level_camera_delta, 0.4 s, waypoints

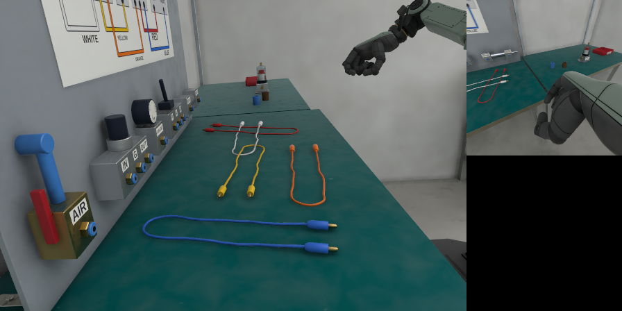R 401 161 1110, -42 81 -41, -67 2 74, 12, tips 22 34 129, 24 78 130, 8 52 90, -13 48 80. Base. Camera 280, -3 34 94, 100 8 0

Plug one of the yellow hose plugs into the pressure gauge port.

R500446500500500500501t500500500i500501500m500501500r500500499
